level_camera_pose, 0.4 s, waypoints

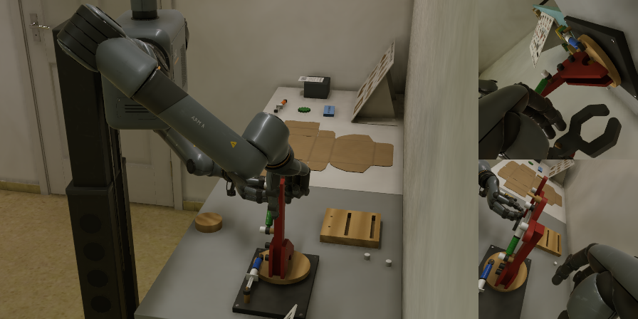R 85 605 1124, -1 100 0, 56 0 83, 34, tips 17 11 123, 27 81 125, 6 44 75, -13 41 66. L 85 749 1471, 96 1 -28, 28 5 96, 33, tips 17 -22 123, 26 -72 125, 6 -71 124, -13 -40 66. Base. Camera 907, -1 41 91, 100 1 0
R521651531499600500556500583034t500500500i500500500m500500500r500500500 L521687618596501472528505596033t500500500i500500500m500500500r500500500 B500500500

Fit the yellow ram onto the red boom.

R521651531499600500556500583035 L512687620596501472528505596033i500501500m500501500
